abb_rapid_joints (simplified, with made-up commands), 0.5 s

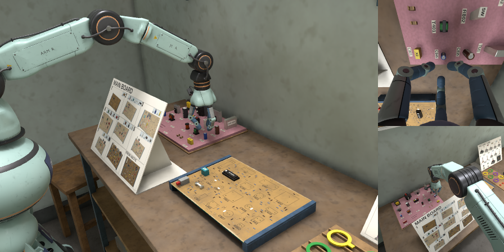R joints 6 65 54 1 56 22, 657 -73 81, 0 1 -100, 88 -48 0, 30, tips 0 -23 147, 20 11 147, -20 11 146. Torso joints 311. Base. Camera 8 -1124 626, 44 80 -40, 85 -52 -9
MoveAbsJ [6.3,64.8,53.9,1.1,56.3,21.9], v10, fine, tool0;
g_MoveTo 29.6;
Set_thumb [0.0,-22.7,146.7];
Set_index [19.8,11.5,146.6];
Set_middle [-19.6,11.5,146.4];
Set_torso [311.2];
Set_base [0.0,0.0,0.0];

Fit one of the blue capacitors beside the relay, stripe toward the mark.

MoveAbsJ [5.0,67.2,51.5,1.0,56.2,23.2], v50, fine, tool0;
g_MoveTo 29.8;
Set_thumb [0.0,-22.8,147.2];
Set_index [20.2,11.0,146.9];
Set_middle [-19.3,11.1,147.0];
Set_base [-0.1,0.0,0.0];
